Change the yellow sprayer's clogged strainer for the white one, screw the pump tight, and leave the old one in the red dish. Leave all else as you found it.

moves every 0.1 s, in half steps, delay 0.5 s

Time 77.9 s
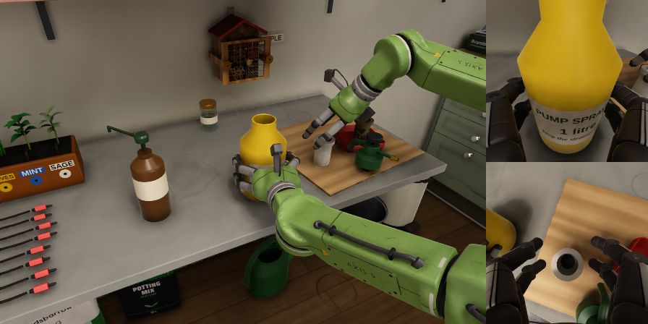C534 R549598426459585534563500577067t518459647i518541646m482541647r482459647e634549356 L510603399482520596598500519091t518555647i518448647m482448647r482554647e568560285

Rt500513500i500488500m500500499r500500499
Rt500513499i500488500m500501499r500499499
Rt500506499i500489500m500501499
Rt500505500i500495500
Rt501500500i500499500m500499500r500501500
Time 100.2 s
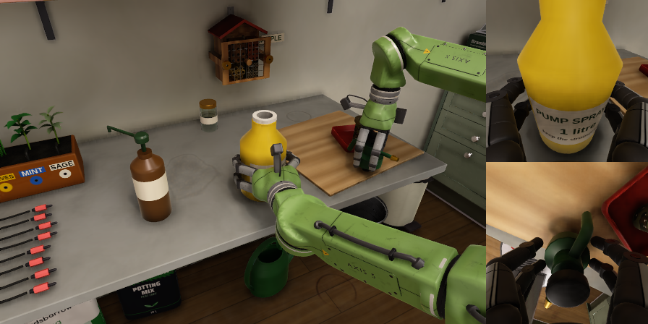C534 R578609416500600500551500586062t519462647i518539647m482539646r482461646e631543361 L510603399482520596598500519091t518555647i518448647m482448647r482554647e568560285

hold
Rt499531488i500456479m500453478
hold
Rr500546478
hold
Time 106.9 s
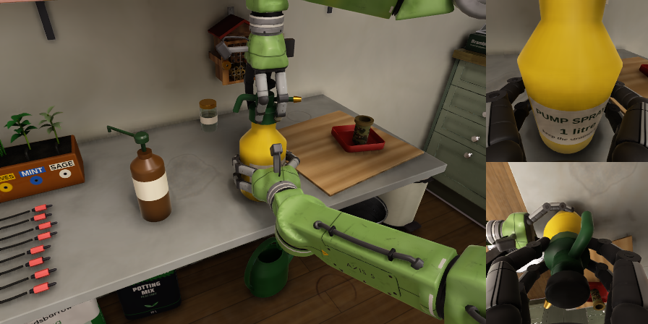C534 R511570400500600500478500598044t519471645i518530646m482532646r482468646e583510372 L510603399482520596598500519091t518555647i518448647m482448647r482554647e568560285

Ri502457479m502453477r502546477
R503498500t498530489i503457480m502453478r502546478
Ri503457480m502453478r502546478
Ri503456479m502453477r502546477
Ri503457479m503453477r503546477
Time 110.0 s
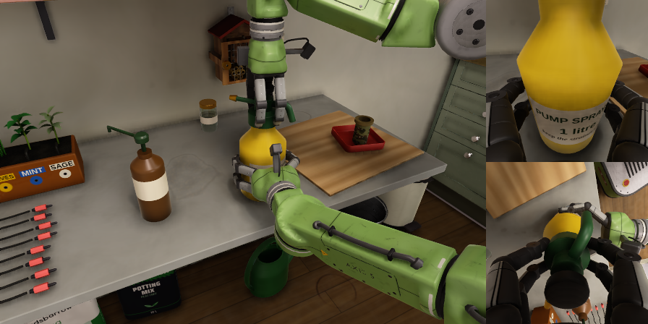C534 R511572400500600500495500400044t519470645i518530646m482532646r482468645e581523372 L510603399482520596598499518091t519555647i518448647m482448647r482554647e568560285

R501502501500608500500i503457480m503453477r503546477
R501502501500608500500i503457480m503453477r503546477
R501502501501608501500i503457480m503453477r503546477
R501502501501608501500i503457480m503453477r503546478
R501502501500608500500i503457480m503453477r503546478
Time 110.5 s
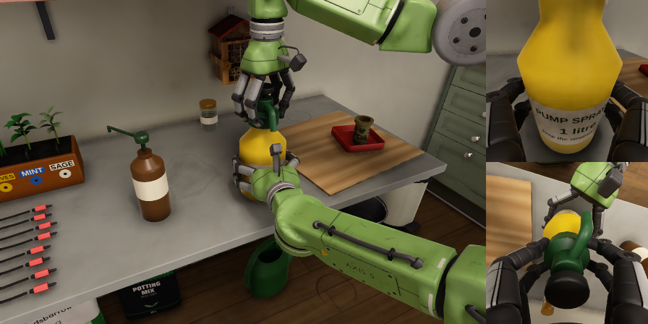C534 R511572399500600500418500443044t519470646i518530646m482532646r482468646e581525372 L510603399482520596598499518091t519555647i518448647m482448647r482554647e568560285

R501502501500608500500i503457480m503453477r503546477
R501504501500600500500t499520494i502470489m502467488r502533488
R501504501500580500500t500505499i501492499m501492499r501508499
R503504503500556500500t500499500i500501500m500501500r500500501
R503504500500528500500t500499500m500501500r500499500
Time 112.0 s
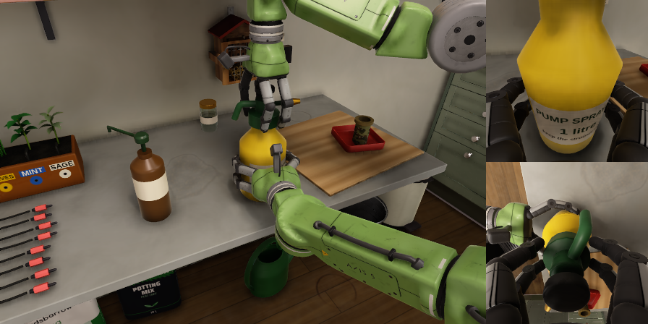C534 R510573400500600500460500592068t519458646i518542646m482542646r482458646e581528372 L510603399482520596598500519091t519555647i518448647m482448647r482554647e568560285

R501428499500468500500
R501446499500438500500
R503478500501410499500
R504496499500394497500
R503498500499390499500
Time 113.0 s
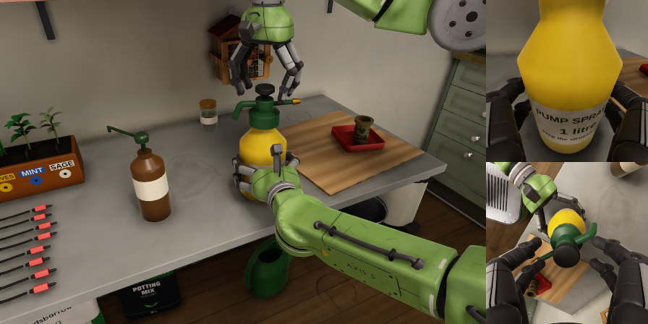C534 R510559399500600500406500535069t519457647i518542647m482543647r482458647e579520373 L510603399482520596598500519091t519555647i518448647m482448647r482554647e568560285

R503498500500390500500e504478499 Le499502501
R503500500500390500500
R504498499500390500500
R504498499501392499500
R501498499501392499500
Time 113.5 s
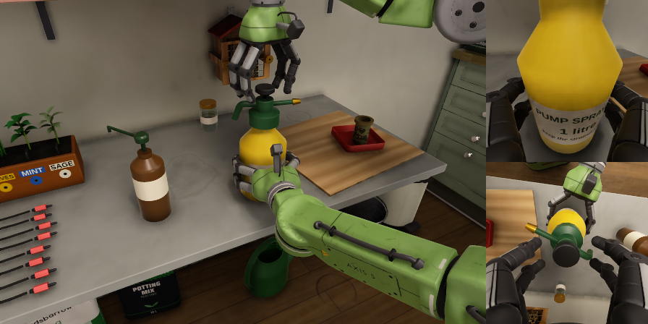C534 R510559399500600500429500430069t519457647i518542647m482543647r482458647e580517373 L510603399482520596598500519091t519555647i518448647m482448647r482554647e568560285

R501498499500390500500
R501500499500390500500
R503500500500390500500
R503498500500390500500
R503498500500392500500
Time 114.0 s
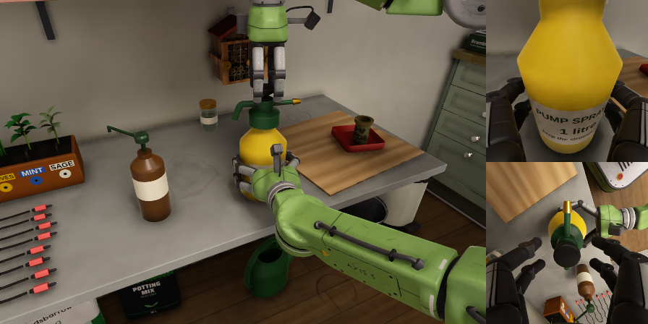C534 R511559399500600501514500401069t519457647i518542647m482543647r482458647e581513372 L510603399482520596598500519091t519555647i518448647m482448647r482554647e568560285

R501498499500392500500
R501498499500392500500
R501498499500390500500e500492500
R503498500500390500500e499500501
R503500500500392500500e499502501
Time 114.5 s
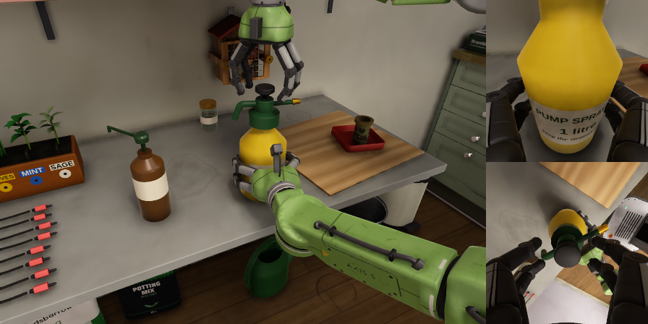C534 R511559400500600500592500462069t519457647i518542647m482543647r482458647e582508372 L510603399482520596598500519091t519555647i518448647m482448647r482554647e568560285

R503500500500392500500e499500501
R503498500500390500500e499500501
R503498500500390500500
R501500499500392500500e499494501
R501520499500416500500e499514501
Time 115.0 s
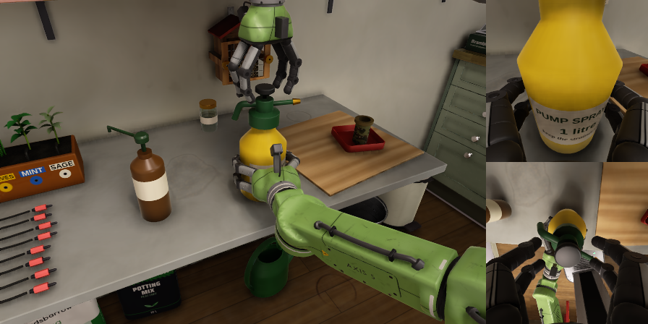C534 R510559399500600500580500560069t519457647i518542647m482543647r482458647e582505372 L510603399482520596598500519091t519555647i518448647m482448647r482554647e568560285

R501544499500444500500e500530500 Le497496503
R503554500500468500500
R503552500500482500500t500502500i500498500m500498500r500501500
R504540499t500507500i500493500m500493500r500507500
R501518499t500512500i500488500m500488500r500512500
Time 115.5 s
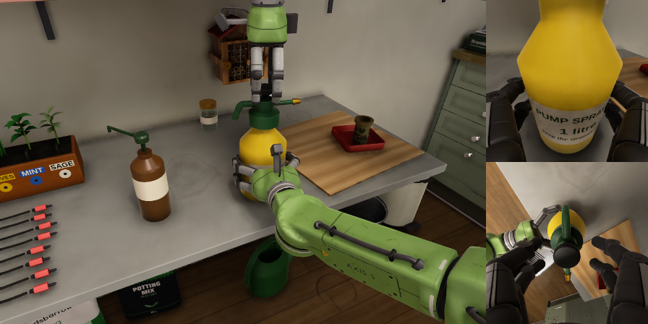C534 R510561399500600501487499599069t519457647i518542647m482543647r482458647e582505372 L510603399482520596598500519091t519555647i518448647m482448647r482554647e568561285

Rt500512500i500488500m500488500r500512500
Rt500505500i500495500m500495500r500505500
R503498500t500512496i500482495m500481495r500520494
Rt500525491i500464486m500463486r500538485
Rt500535485i500452476m500452476r500549475
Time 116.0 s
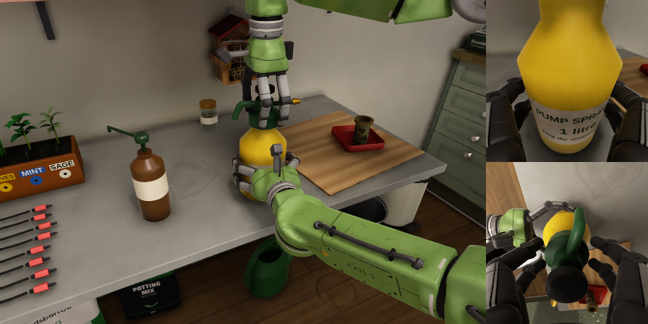C534 R511572400501600500470500595061t519462647i518539647m482539647r482461647e582511371 L510603399482520596598500519091t519555647i518448647m482448647r482554647e568560285

R503498500500518500500t499533486i500453477r500548477
R503496500500542500500
R503496500501570501500i500454478
R501496501501594501500
R503496500499606501500
R503496500499610501500
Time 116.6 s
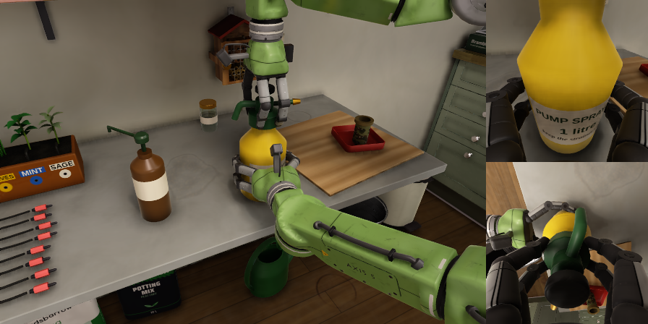C534 R511573399501600500472500596045t520470646i518531646m482531646r482468646e583512371 L510603399482520596598500519091t519555647i518448647m482448647r482554647e568560285

R501496499501610501500
R501496499501610501500
R503496500500610500500
R503496500500610500500
R501496499501610501500
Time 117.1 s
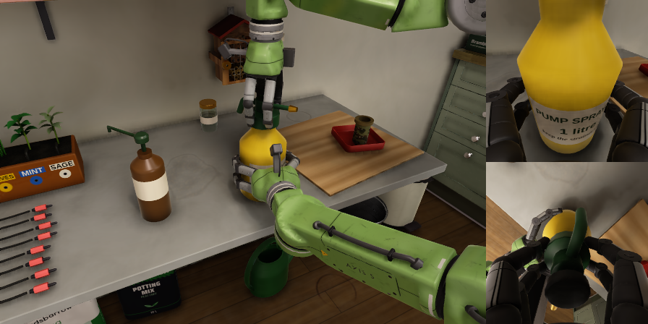C534 R510573400500600500538500593045t519470646i518531646m482531646r482468646e583515372 L510603399482520596598500518091t519555647i518448647m482448647r482554647e568560285

R501496499501608501500
R501496499500608500500
R501496499500610500500
R501496499501610501500
R501496499501608501500 Lt499466497i501553486m501555486r501439485
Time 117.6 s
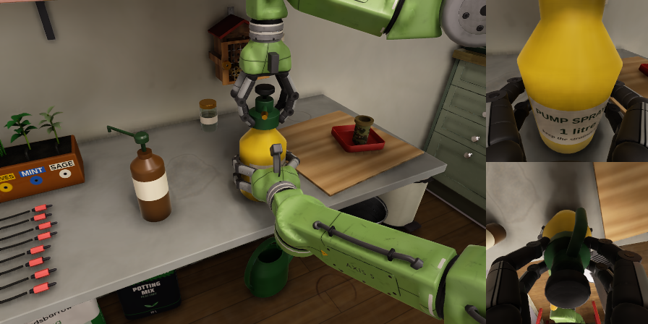C534 R511573400500600500599500514045t519470646i518531646m482531646r482469646e582519372 L510603399482520596598500518091t519555647i518448647m482448647r482554647e568560285

R501496499501608501500 Li501553486m501555486r501439485
R503498500501610501500 Li501553486m501555486r501439485
R501496499500610500500 Li501553486m501555486r501439485
R501496499500610500500 Li501553486m501555486r501439485
R501498499501610501500 Li501553486m501555486r501439485
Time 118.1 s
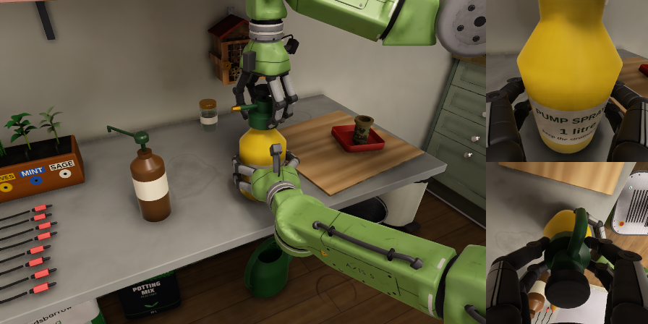C534 R510573400500600500564500423045t519470646i518531646m482531646r482469646e582522372 L510603399482520596598500518091t519555647i518448647m482448647r482554647e568560285

R501496499501610501500 Li501553486m501555486r501439485
R503496500500610500500 Li501553486m501555486r501439485
R503498500500610500500 Li501553486m501555486r501439485
R503496500501610501500
R501496499501610501500
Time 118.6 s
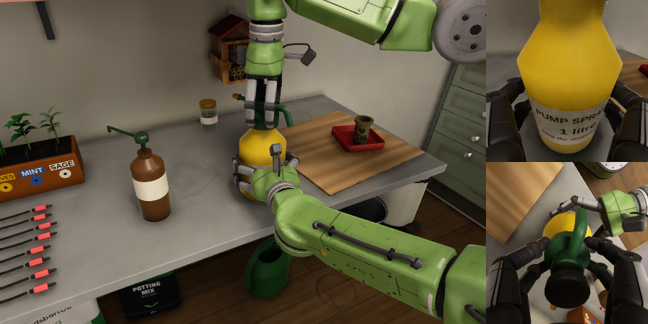C534 R511573400500600500467500406045t519470646i518531646m482531646r482469646e581525372 L510603399482520596598499518091t518555647i518448647m482448647r482554647e568560285

R500496500500608500500
R501496501500608500500
R503496500500610500500
R503496500501608501500t499528490i501459483m501459483r501541483
R503496500501592501500t500512497i500482496m500481496r500519496
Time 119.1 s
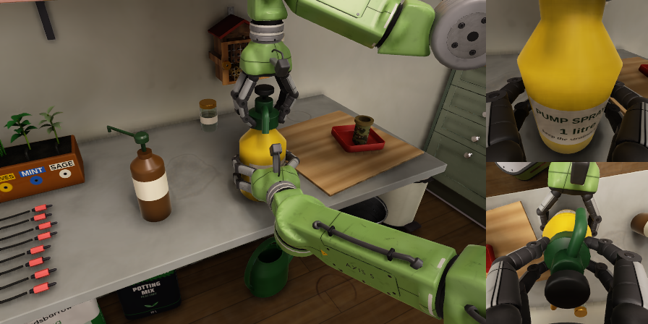C534 R511573399500600501402500480045t519470646i518531646m482531646r482469646e581527372 L510603399482520596598499518091t518555647i518448647m482448647r482554647e568560285

R503496500500568500500t500499500i500500501m500500501r500500501
R503496500499540501500t500499500i500501500m500501500r500499500
R503498500t500499500i500501500m500501500r500499500
Rt500499499i500502499m500502499r500499499
Rt500497500i500504500m500504500r500497500
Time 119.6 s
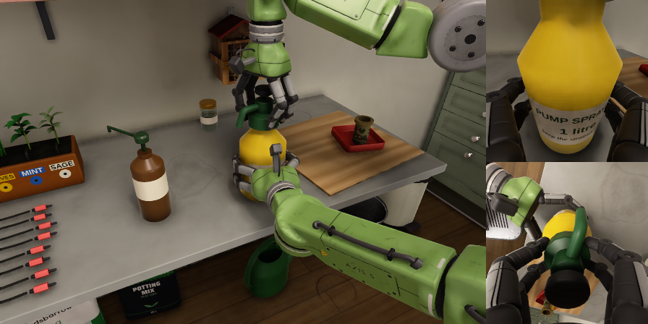C534 R510573399500600501438500578045t519470646i518531646m482532646r482468646e581528372 L510603399482520596598500518091t518555647i518448647m482448647r482554647e568560285

Rt499491500i500510500m500509500r500492500
Rt499491500i500508500m500507500
Rt499494500i500505500r500495500
Rr500499500
R501490499500498500500t500500501m500501500
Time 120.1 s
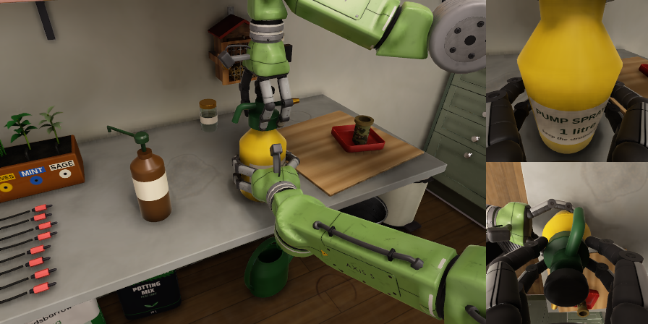C534 R510573400500600500459500591052t520466646i518534646m482534647r482465647e581528372 L510603399482520596598500518091t518555647i518448647m482448647r482554647e568560285

R500470497500494500500
R500448497501484499500
R503430497501472499500
R504440499500448500500
R503470500499418499500
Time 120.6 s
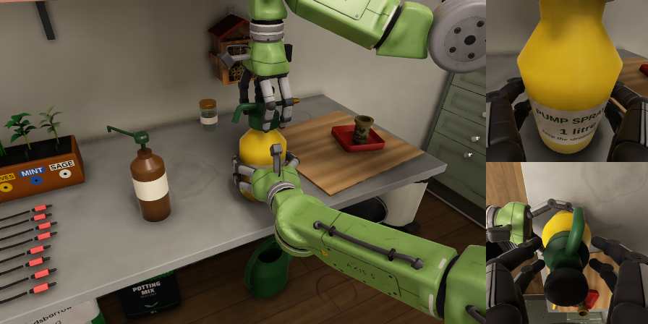C534 R510573400500600500459500591069t519457646i518542646m482542646r482458647e581528372 L510603399482520596598500519091t518555647i518448647m482448647r482554647e568560285

R503492500499398499500
R503498500500392500500
R503500500500390500500
R501498499500390500500
R501498499500392500500
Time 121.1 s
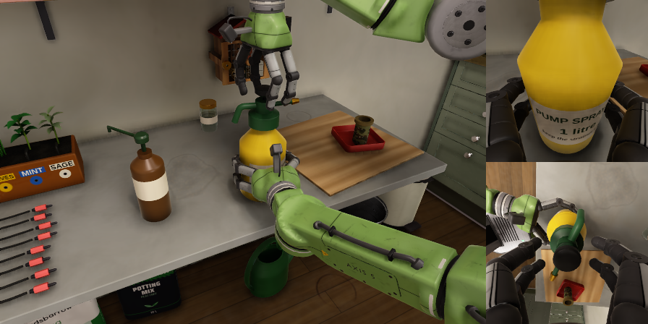C534 R510560399500600501438499579069t519457647i518542646m482542646r482458647e579523373 L510603399482520596598500519091t518555647i518448647m482448647r482554647e568560285

R503498500500392500500
R503500500500390500500
R503498500500390500500
R503498500501392499500
R501500499501392499500
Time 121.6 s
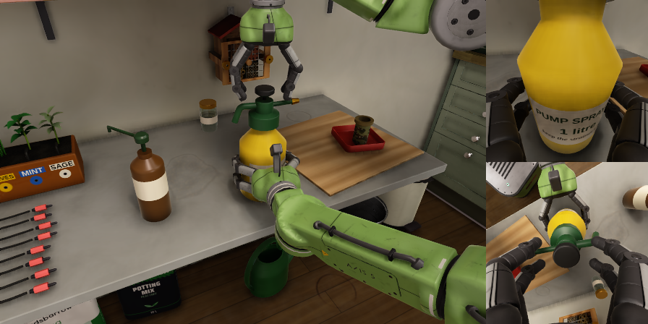C534 R510559399500600500401500490069t519457647i518542646m482542646r482458647e579519373 L510603399482520596598500519091t518555647i518448647m482448647r482554647e568560285

R501498499500392500500
R503498500500392500500e504476499 Le499502501
R503498500500390500500
R504498499500390500500
R503498500500392500500
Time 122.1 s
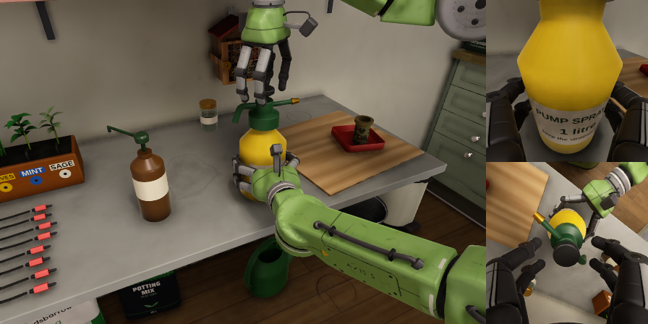C534 R510559399500600500457500410069t519457647i518542646m482542646r482458647e580516372 L510603399482520596598500519091t518555647i518448647m482448647r482554647e568560285

R501500499500392500500
R501498499500392500500
R503498500500390500500
R503498500500390500500
R503498500500392500500
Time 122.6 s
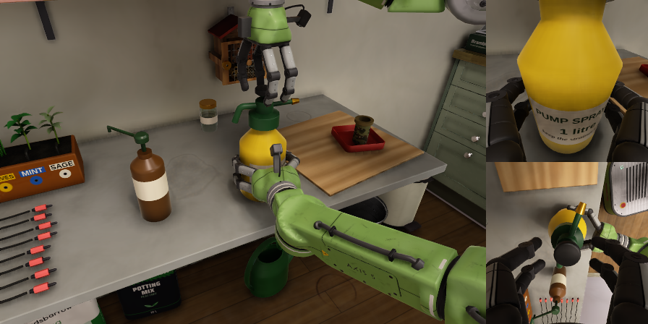C534 R510559399500600500564500423069t519457647i518542646m482542646r482458647e581510372 L510603399482520596598500519091t518555647i518448647m482448647r482554647e568560285

R501498499500392500500e500492500
R501498499500392500500e499502501
R504500499500390500500e499504501
R503498500500390500500e499502501
R503498500500392500500
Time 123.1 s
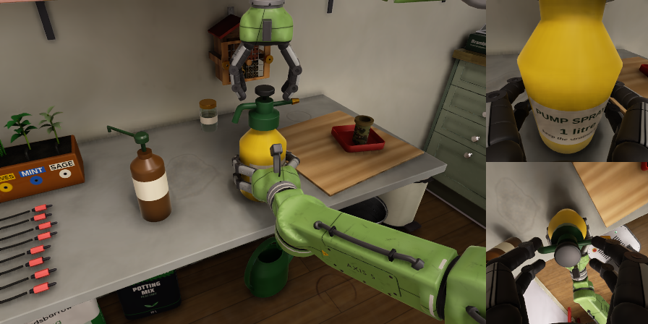C534 R510559399500600500600500506069t519457647i518542646m482542646r482458647e582506372 L510603399482520596598500519091t518555647i518448647m482448647r482554647e568560285

R501498499500392500500e499494501
R501514499500406500500
R503538500500436500500
R503554500500462500500
R503554500500478500500
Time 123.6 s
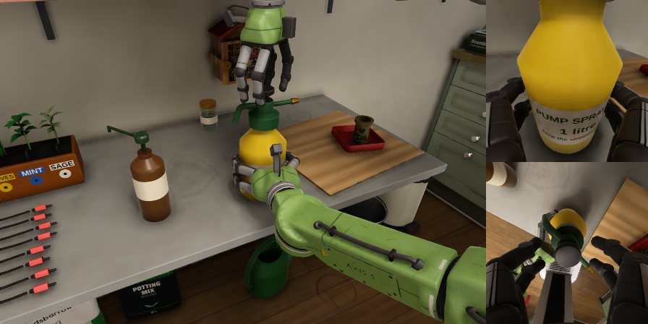C534 R510559399500600500537500593069t519457647i518542646m482542646r482458647e582505372 L510603399482520596598500519091t518555647i518448647m482448647r482554647e568560285

R503540500500490500500t500505500i500494500m500494500r500505500
R503524500t500511500i500489500m500489500r500511500
R501510499t500512500i500488500m500488500r500512500
Rt500511500i500489500m500489500r500512500
Rt500509497i500487497m500486497r500514497
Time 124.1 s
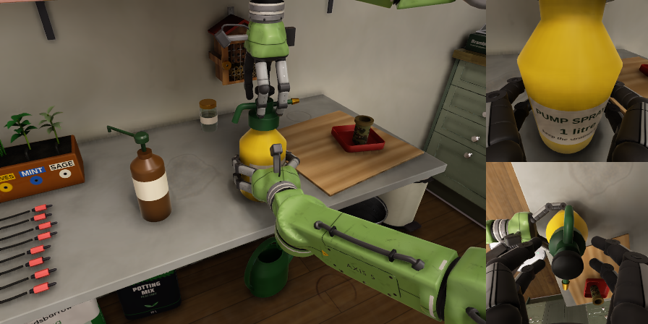C534 R510567399501600500476500597069t519457647i518542646m482542646r482458647e582507371 L510603399482520596598500519091t518555647i518448647m482448647r482554647e568560285

Rt500522493i500469490m500467489r500532489
Rt500533485i500453477m500451476r500547476
Rt499533486i500453477m500451476r500547476
hold
R501494499
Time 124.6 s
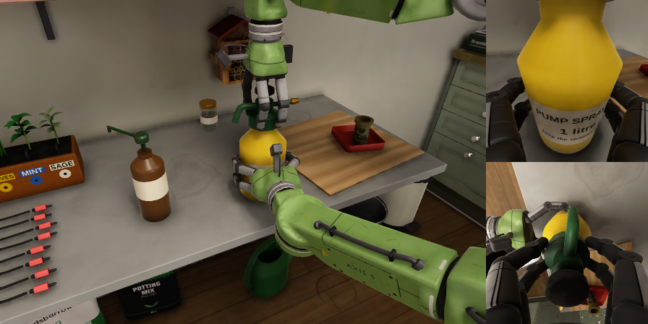C534 R510573399501600500471500596049t519468647i518533647m482534647r482467647e582510371 L510603399482520596598500519091t518555647i518448647m482448647r482554647e568560285

hold
Rr500546477
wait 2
R501494499499522501500
R501494499499548501500
R501494499500576500500
R501494499501598501500
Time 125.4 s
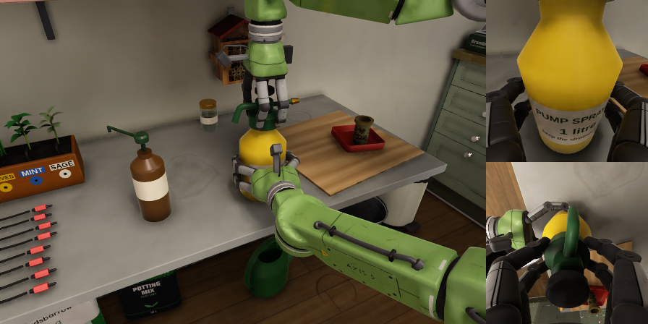C534 R510573399501600501471500596045t519470646i518531646m482532646r482469646e582510371 L510603399482520596598500519091t518555647i518448647m482448647r482554647e568560285

R501494499501606501500
R503494497499608501500
R503496497499610501500
R503496500501610501500 L503500500
R501496499501608501500
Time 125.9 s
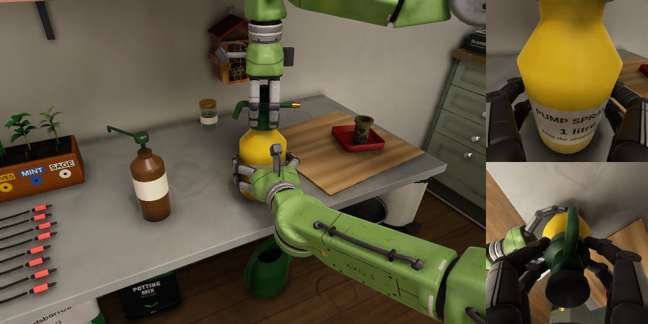C534 R510573399501600501524499597045t519470646i518531646m482533646r482469646e582513371 L510603399482520596598500518091t518555647i518448647m482448647r482554647e568560285

R501496499499608501500
R503496497499610501500
R501496499501610501500
R501496499501608501500
R501496499500608500500
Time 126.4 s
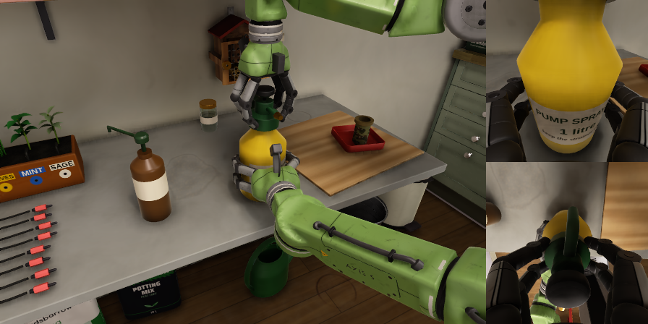C534 R510573399501600501592499540045t519470646i518531646m482533646r482469646e582517371 L510603399482519596598500518091t518555647i518448647m482448647r482554647e568560285

R501496499500608500500
R501496499501608501500
R501496499501610501500
R501496499501610501500
R501496499500608500500
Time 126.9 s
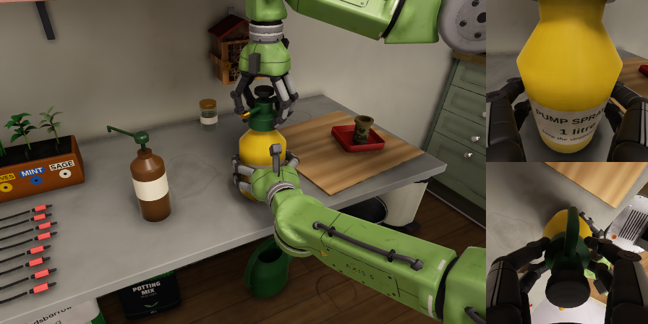C534 R510573399501600500575500434045t519470646i518531646m482532646r482469646e582521372 L510603399482519596598499518091t518555647i518448647m482448647r482554647e568560285

R501496499500608500500
R501496499501608501500
R501496499501610501500
R501496499500610500500
R500496500500608500500
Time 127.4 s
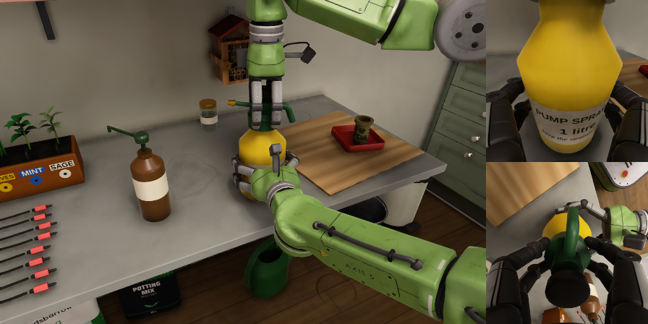C534 R510573399500600501493501400045t519470646i518531646m482532646r482469646e581524372 L510603399482519596598499518091t518555647i518448647m482448647r482554647e568560285

R500496500500608500500
R501496499500606500500
R501496499501588501500
R501496499501566501500
R503496500500552500500
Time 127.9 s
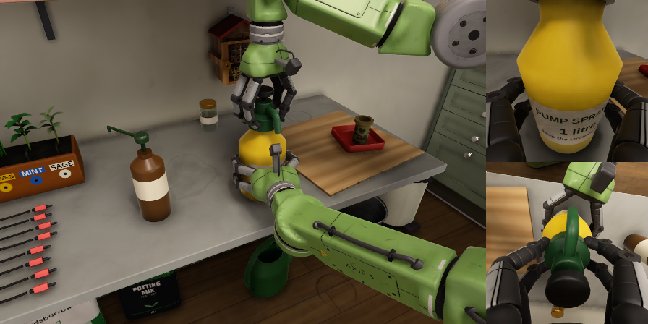C534 R510573399500600500411501454045t519470646i518531646m482532646r482469646e581526372 L510603399482520596598499518091t518555647i518448647m482448647r482554647e568560285

R503494500500546500500
R500494500500546500500
R500496500499546501500
R501496499499548501500
R503496500500548500500
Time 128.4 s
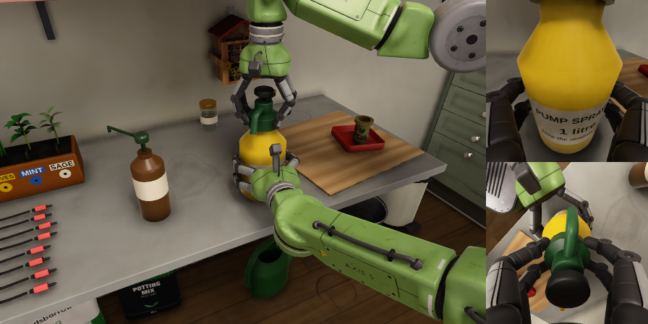C534 R510574399500600501405500531044t519470646i518531646m482532646r482469646e581527372 L510603399483520596598499518091t518555647i518448647m482448647r482554647e568560285

R501496499500540500500
R501498499500490500500 L500498500500498500500
hold
hold
Rt499531488i501454477m501452476r501546478
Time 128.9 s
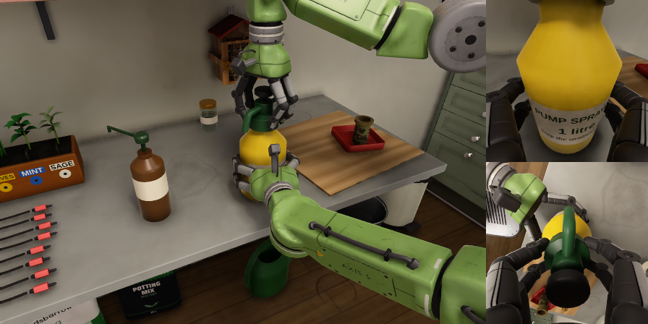C534 R510574399500600500423500564045t518469646i518530646m482532646r482469646e581527372 L511603399486520597599499515091t518555647i518448647m482448647r482554647e567560285

hold
R503498500499498501500t499520494i500470489m500468489r500530490
R503498500499490501500t500503499i500494499m500494499r500506499
R503498500500486500500t500499500i500501500m500501500r500499500 Lt500480501i500534496m500535496r500462497
Rt500499500i500501500m500501500 Lt500497501i500506501m500506501r500493501
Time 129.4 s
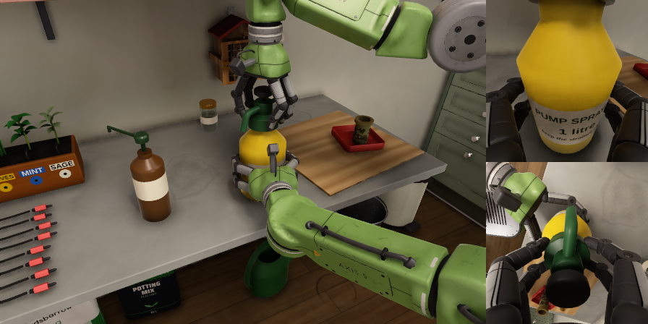C534 R510574399501600501421500562044t519470646i518530646m482532646r482469646e581527372 L510603399487520597599499514091t518555647i518448647m482448647r482554647e567560286

R503498497500496500500t499499500i500501500m500502500r500499500 Lt500501500i500499500m500499500r500501500
Rt500498500i500502500m500502500 Lt500501500i500498500m500498500r500501500
Rt499492500i500508500m500507500r500494500 Lt500501500i500498500m500499500r500501500
Rt499486500i500513500m500513500r500488500 Lt500502500i500498500m500498500r500501500
Rt499489500i500510500m500509500r500488500 Lt500507499i500493500m500493500r500507500
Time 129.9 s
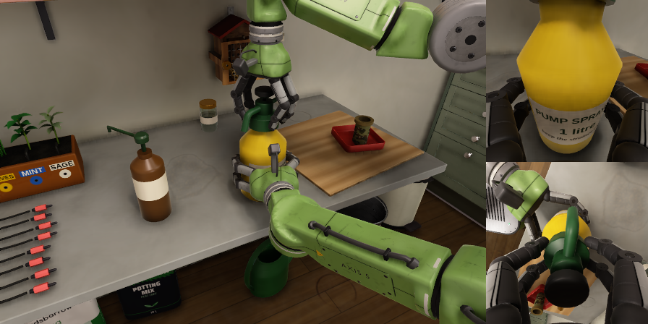C534 R510574399500600500417500556049t520468646i518532646m482534646r482466646e581527372 L510603399485520597599499515092t518555647i518447647m482448647r482554647e567560285

Rt500495500r500494500 Lt500511500i500488500m500487500r500514500
Rm500501500r500499500 Li500485500m500485500r500515500
Lt500508500r500508499
Lr500502500
hold
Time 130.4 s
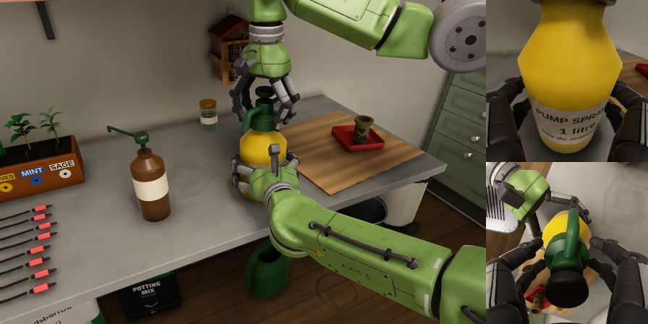C534 R510573399500600500417500555069t519457646i518542646m482543646r482458647e581528372 L510603399485520597599499515099t518559647i518444647m482444647r482557647e567560285

hold
hold
R503492500 L503498494
R503478500 L503494483
R503458500 L504488469
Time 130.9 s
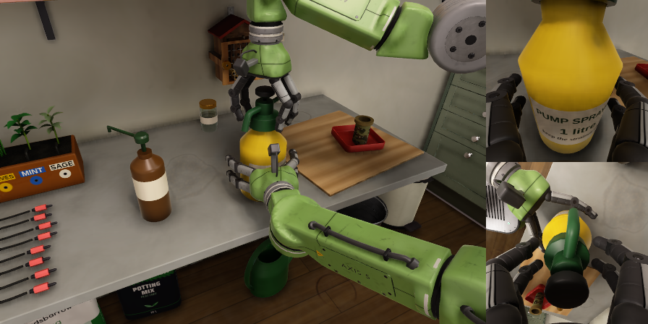C534 R510574399500600500417500555074t519455646i518545646m482545646r482454647e581527372 L510603399485520597599499515126t518572646i518428647m482428647r482572647e567560285

R503434500 L506484451
R504416499 L508480438500502500500
R507408496501498501500e496448501 L508480427501504499500e519500482
R514418495505492506500e500466500 L509482421503504500500e539494475
R527440491509482513500 L510484423503504500500
R539462486512476516500 L510488434501504499500
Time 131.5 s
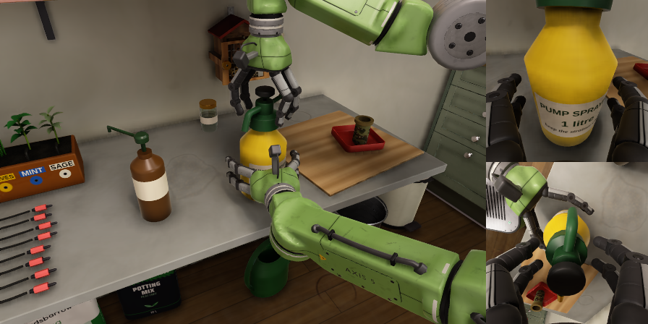C534 R510567399500600500417500555074t519455646i518545646m482545646r482454647e580524372 L511601394485520597599499515126t518572646i518428647m482428647r482572647e571560281

R542476483513474517500 L506490454500504500500
R542484483515472519500 L504492472
R540486485515472519500 L502496487
R539486486513474517500
R539488486513474517500
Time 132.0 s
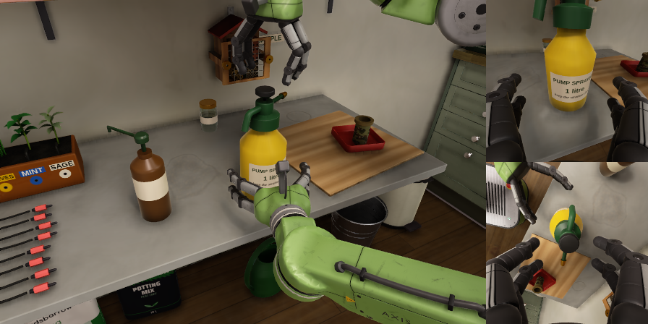C534 R514547398492600505412491547074t519455646i518545646m482545646r482454647e585520370 L513597374489519598599498512126t518572646i518428647m482428647r482572647e582559274

R537488487513474517500
R532490490511480515500
R522492491507486510500
R510496496
hold
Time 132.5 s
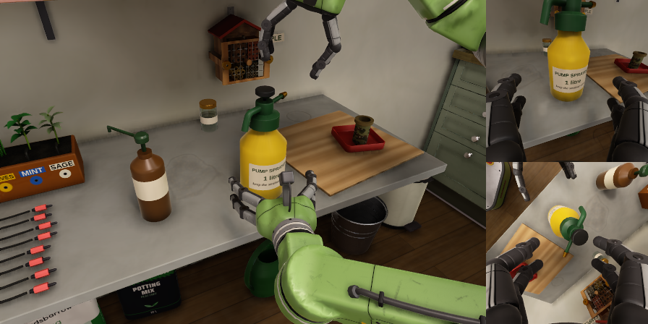C534 R524542394472595514407469521074t519455646i518545646m482545646r482454647e600532364 L513596369490519598599498510126t518572646i518428647m482428647r482572647e584558274

hold
R501500499
hold
hold
R504500499
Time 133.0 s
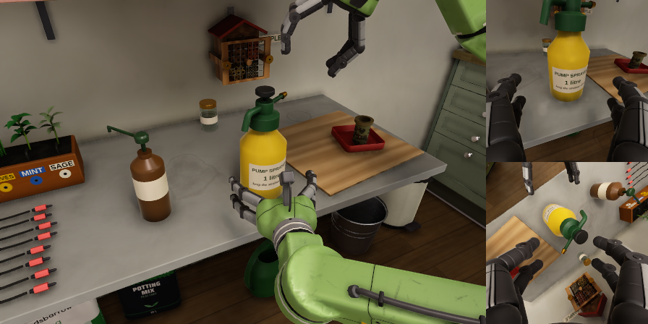C534 R529540392460590516409459506074t519455646i518545646m482545646r482454647e606537362 L513596369490519598599498510126t518572646i518428647m482428647r482572647e584558274

hold
hold
hold
hold
hold
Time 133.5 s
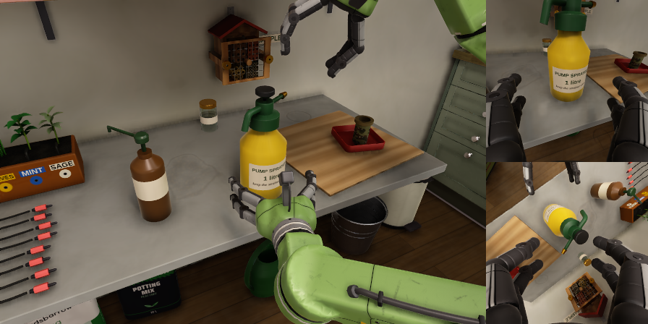C534 R529541392461591516409459506074t519455646i518545646m482545646r482454647e606537362 L513596369490519598599498510126t518572646i518428647m482428647r482572647e584558274

hold
hold
hold
hold
hold
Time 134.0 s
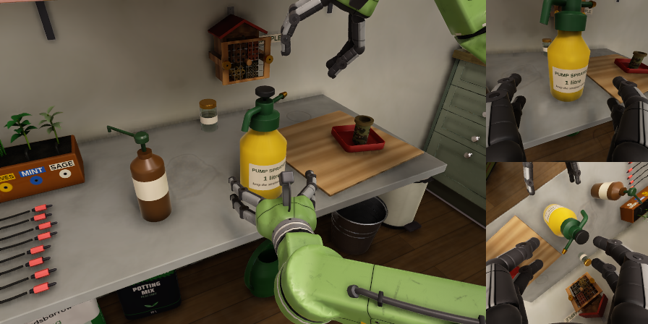C534 R529541392461591516409459506074t519455646i518545646m482545646r482454647e606537362 L513596369490519598599498510126t518572646i518428647m482428647r482572647e584558274

done
